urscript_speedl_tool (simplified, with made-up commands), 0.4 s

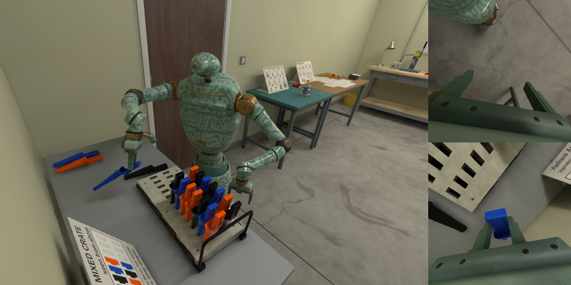R -326 572 767, -11 96 -27, 8 -26 -96, 35. L 195 888 922, 0 100 0, 92 0 -39, 110. Base. Camera 1515, 3 49 87, 100 -6 0

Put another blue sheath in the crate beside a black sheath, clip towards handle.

right: speedl(in_tool([0.115, 0.064, -0.080, -0.01, 0.36, 0.64]), a=5)
right: rq_move(197)
left: speedl(in_tool([0.000, 0.000, 0.000, 0.00, 0.00, 0.00]), a=5)
left: rq_move(0)
set_base([0.000, 0.000, 0.000])
